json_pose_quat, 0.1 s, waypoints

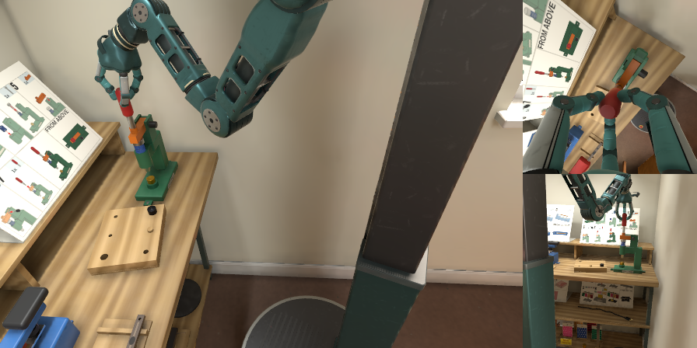R 593 -81 1157, 29 4 -96, -90 -34 -29, 23, tips 0 -17 151, 19 11 151, -18 10 151. Base. Camera -69 479 1543, 33 -69 -65, -91 -41 -4
{"arm": {"position": [0.593, -0.081, 1.157], "rotation": [0.101, -0.811, 0.566, -0.110], "gripper": 0.023, "thumb": [0.000, -0.017, 0.151], "index": [0.019, 0.011, 0.151], "middle": [-0.018, 0.010, 0.151]}, "base": [0.000, 0.000, 0.000]}

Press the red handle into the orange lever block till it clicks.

{"arm": {"position": [0.592, -0.081, 1.156], "gripper": 0.008, "thumb": [0.000, 0.009, 0.135], "index": [-0.015, -0.008, 0.126], "middle": [0.017, -0.010, 0.125]}}
